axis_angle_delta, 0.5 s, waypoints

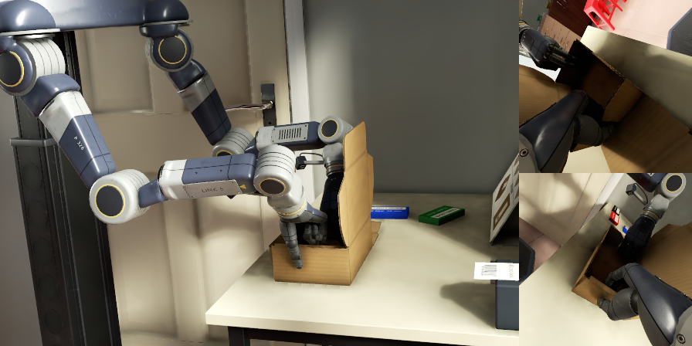R 511 -5 46, 3 4 -100, -16 99 3, 3, tips 17 40 123, 23 58 124, 6 59 123, -10 42 49, -22 42 51. L 502 220 21, 26 16 -95, -6 99 15, 0, tips 17 -40 124, 21 -54 127, 3 -50 122, -10 -40 66, -22 -39 60. Base. Camera 1125 -1114 498, -52 83 -21, 85 51 -7

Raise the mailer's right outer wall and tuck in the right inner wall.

right position: -0.3 0.5 -2.5; rotation: -0.34 0.92 0.18 2.3; gripper: 0.0; thumb: 0.1 1.8 -0.7; index: 0.0 -0.5 -0.1; middle: 0.0 -0.5 -0.2; ring: 0.0 0.1 0.7; little: 0.1 0.0 0.0
left position: -0.2 0.0 -1.3; rotation: -0.22 0.97 -0.07 1.2; gripper: 0.0; thumb: 0.0 -1.5 -0.6; index: 0.0 -0.2 0.1; middle: 0.1 0.5 -0.2; ring: 0.0 0.0 0.1; little: 0.1 0.0 0.1
